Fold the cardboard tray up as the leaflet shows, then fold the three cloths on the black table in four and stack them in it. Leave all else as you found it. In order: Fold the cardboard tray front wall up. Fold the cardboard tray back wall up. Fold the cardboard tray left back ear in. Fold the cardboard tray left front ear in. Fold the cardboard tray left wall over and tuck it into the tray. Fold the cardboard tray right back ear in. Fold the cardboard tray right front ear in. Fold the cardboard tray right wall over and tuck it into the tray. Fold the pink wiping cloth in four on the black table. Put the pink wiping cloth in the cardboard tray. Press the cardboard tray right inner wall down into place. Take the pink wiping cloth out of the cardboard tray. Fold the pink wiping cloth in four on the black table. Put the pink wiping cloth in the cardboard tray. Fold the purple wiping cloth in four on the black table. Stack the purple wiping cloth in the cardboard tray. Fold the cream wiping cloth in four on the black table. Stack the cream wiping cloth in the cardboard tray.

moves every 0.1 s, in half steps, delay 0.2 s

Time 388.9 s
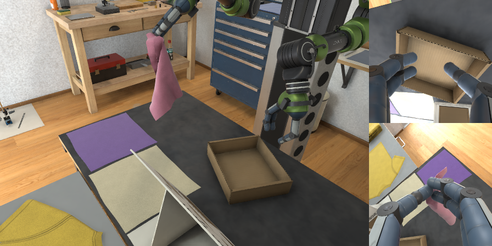C535 R476561461432569474490526596000t500495643i512504645m488507646e561559555 L566621410481598511538518409039t500529646i512472647m488472647e643550463

hold
hold
hold
hold
hold
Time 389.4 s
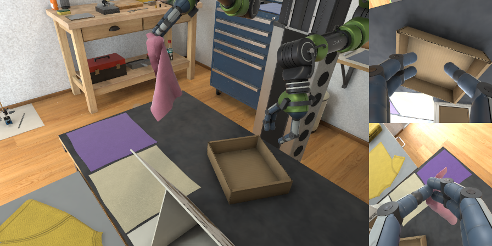C535 R476561461432569474490526596000t500495643i512504645m488507646e561559555 L566621410481598511538518409039t500529646i512472647m488472647e643550463

hold
hold
hold
hold
hold
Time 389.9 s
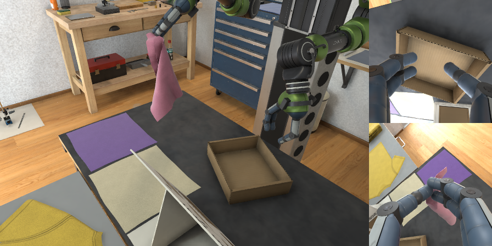C535 R476561461432569474490526596000t500495643i512504645m488507646e561559555 L566621410481598511538518409039t500529646i512472647m488472647e643550463

hold
hold
hold
hold
hold
